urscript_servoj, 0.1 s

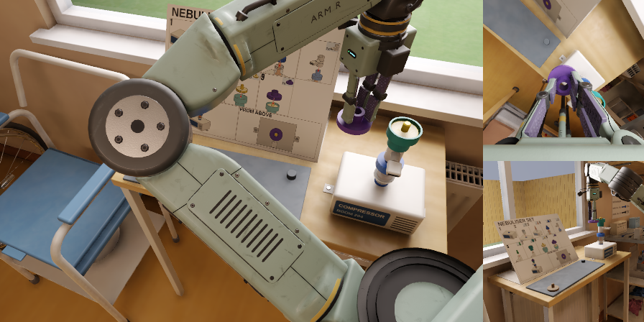R joints -26 116 60 114 -127 -103 93, 492 -236 244, 0 1 -100, -22 -97 -1, 23. Torso joints 616. Camera 251 179 647, 53 -37 -77, -61 -79 -4
servoj([-0.4473, 2.0306, 1.0559, 1.9939, -2.2127, -1.7998, 1.6229])
rq_move(206)
set_torso([0.616])

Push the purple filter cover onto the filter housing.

servoj([-0.3367, 2.0695, 0.9947, 1.9266, -2.2680, -1.8607, 1.5217])
rq_move(255)
set_torso([0.618])
